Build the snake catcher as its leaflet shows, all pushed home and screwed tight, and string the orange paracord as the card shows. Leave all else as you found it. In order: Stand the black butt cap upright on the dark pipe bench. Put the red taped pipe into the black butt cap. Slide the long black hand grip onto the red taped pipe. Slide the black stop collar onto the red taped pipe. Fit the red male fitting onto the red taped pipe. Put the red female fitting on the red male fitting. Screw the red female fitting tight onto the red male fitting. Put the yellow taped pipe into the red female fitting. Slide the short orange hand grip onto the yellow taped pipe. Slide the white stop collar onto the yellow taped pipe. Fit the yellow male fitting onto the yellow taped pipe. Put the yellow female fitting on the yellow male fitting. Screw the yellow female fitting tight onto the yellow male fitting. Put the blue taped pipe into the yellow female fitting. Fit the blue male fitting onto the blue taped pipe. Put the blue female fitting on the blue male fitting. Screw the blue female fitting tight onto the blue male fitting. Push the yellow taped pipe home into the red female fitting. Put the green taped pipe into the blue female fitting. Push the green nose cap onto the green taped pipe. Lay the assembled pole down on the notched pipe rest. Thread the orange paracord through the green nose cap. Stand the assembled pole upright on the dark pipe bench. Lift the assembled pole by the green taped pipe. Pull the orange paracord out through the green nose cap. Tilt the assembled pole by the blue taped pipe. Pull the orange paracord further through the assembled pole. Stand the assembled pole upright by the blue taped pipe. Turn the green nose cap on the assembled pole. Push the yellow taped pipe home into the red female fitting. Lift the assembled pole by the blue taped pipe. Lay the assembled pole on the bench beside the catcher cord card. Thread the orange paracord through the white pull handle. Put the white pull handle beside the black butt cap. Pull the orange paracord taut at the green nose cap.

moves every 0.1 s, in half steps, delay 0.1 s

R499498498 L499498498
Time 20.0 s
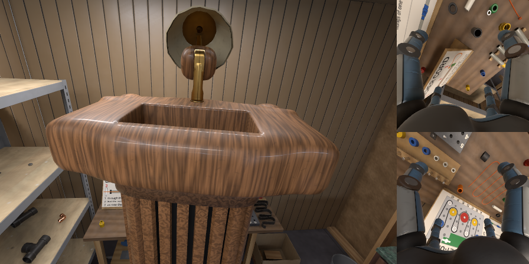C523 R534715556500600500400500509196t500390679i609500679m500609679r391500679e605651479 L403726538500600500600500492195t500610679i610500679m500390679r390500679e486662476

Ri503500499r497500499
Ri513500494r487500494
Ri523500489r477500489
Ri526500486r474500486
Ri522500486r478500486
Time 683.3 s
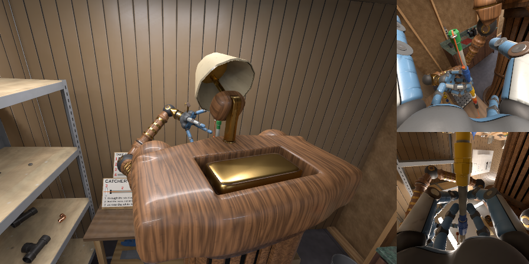C523 R535653501427499432549429449030t500475678i525500678m500524678r475499678e622707467 L518602509585525453470451418155t500589679i646500658m500415679r359500662e410645471

L502454495532510518500t500493500m500511500
L508454492531508517500t500493500m500512500
L510454489533508516500t500493500m500512500e510414517
L514454487533508516500t500492500m500512500
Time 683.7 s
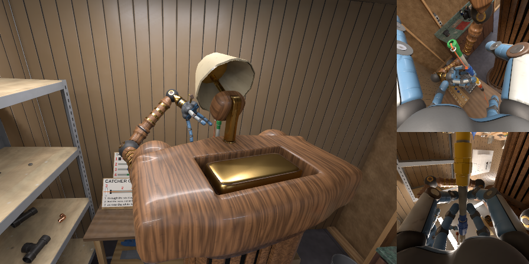C523 R535653501427499432549429449030t500475678i525500678m500524678r475499678e622707467 L518593509577547456469468411132t500580679i646500658m500428679r359500662e412625477

L514456487531508517500t500492500m500512500
L516456486531510517500t500491500m500512500
L518456486531510517500t500489500m500512500
L523462483529508516500t500488500m500513499
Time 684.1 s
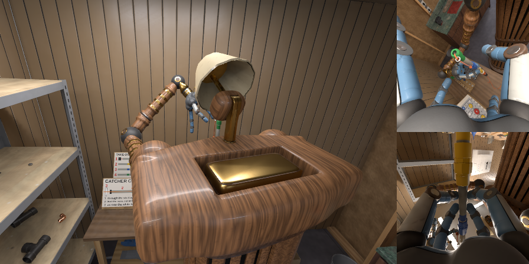C523 R535652501427499432549429449030t500475678i525500678m500524678r475499678e622707467 L521584507567566465464487407108t500570679i646500658m500442679r359500662e416607480

L525470482523504512500t500488500m500513494
L523482483514502507500t500488500m500512490
L518494487t500488500m500511488
L509498491t500487495m500512489
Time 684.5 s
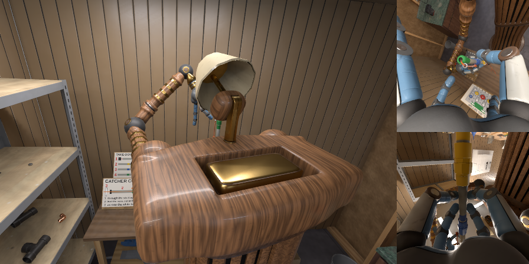C523 R536652501427499432549429449030t500475678i525500678m500524678r475499678e622707467 L527578505559577475461500408077t500555679i646500658m500458674r359500662e421595482

L500500496499500498500t500487490m500511493
Lt500489488m500511497
L498498495t500489489m500510499
Lt500489493m500511500
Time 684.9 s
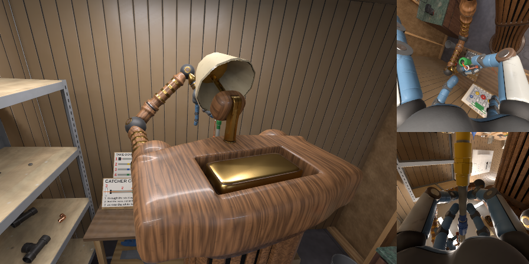C523 R535653502427499432549429449030t500475678i525500678m500524678r475499678e622707467 L528578504559577475461500408047t500538670i646500658m500472663r359500662e421595482

Lm500506499
Lt500495498m500505499
L499498494t500496499
Lt500496500
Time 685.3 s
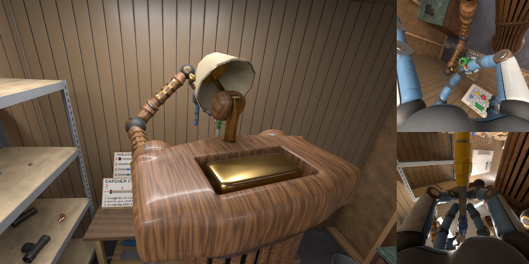C523 R535652501427499432549429449030t500475678i525500678m500524678r475499678e622707467 L528578504559576475461500408027t500527663i646500658m500481663r359500662e421595482

Lt500495500
Lt500495500
L498498496t500495500
Lt500501500
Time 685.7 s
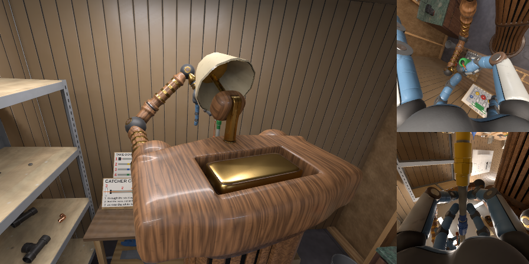C523 R535652501427499432549429449030t500475678i525500678m500524678r475499678e622707467 L528578504559576475461500408020t500522663i646500658m500482662r359500662e421595482

Lt500499499i498500501m500504498r497500497
Lt500498500i500500499m500500501r495500495
Lt500497499i499500500m500502499r496500496
Lt500497499i494500505m500502499r498500499
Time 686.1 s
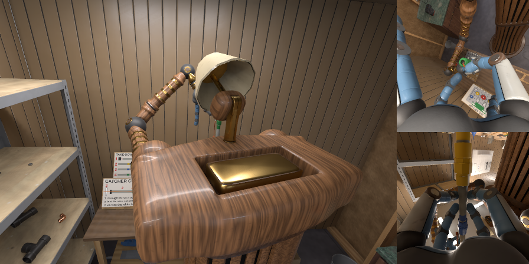C523 R535652501427499432549429449030t500475678i525500678m500524678r475499678e622707467 L528578504559576475461500408016t500520662i644500659m500484662r360500663e422595482

L498500495t500499501i501500499m500499501r494500494
L501504493m500498501r495500496e497500499
L506510493t500500501r495500495
L509516491
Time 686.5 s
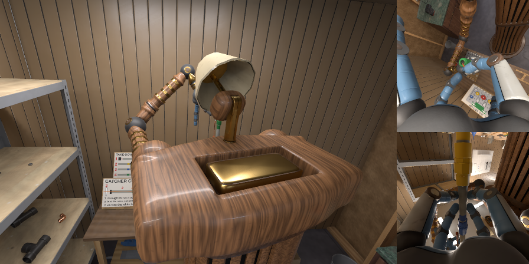C523 R535652501427499432549429449030t500475678i525500678m500524678r475499678e622707467 L529578504559576475461500408014t500518663i644500659m500484662r357500660e421594482

L513522490
L513518490
L509514491
L507510490
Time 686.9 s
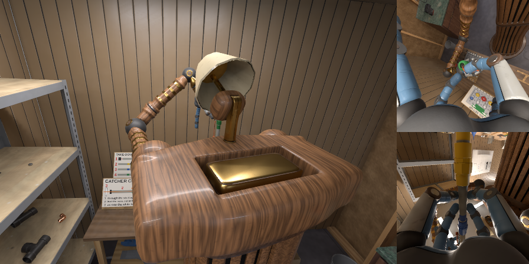C523 R535653501427499432549429449030t500475678i525500678m500524678r475499678e622707467 L532583503559576475461500408016t500518663i645500657m500482663r354500657e422597482

L505508491
hold
hold
hold
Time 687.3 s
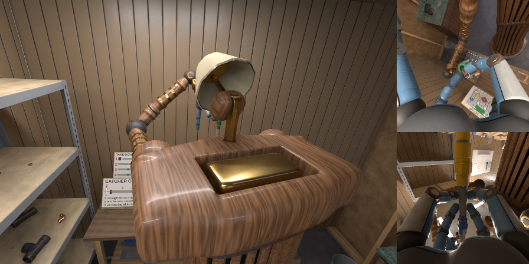C523 R535652501427499432549429449030t500475678i525500678m500524678r475499678e622707467 L533585502559576475461500408016t500518663i645500657m500482663r354500657e422598483

hold
hold
L497500497
hold
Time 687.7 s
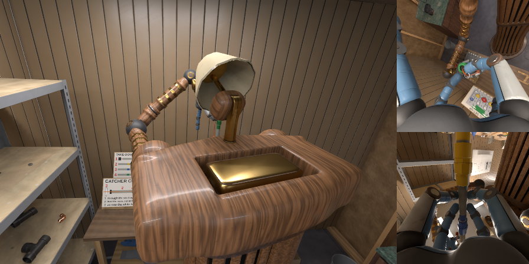C523 R535652501427499432549429449030t500475678i525500678m500524678r475499678e622707467 L533585502559576475461500408016t500518663i645500657m500482663r354500657e422598483

hold
L498498495
hold
Lt500497500m500503500
Rt501509495i487495493m493490495r510507495 Lt500495500m500505500
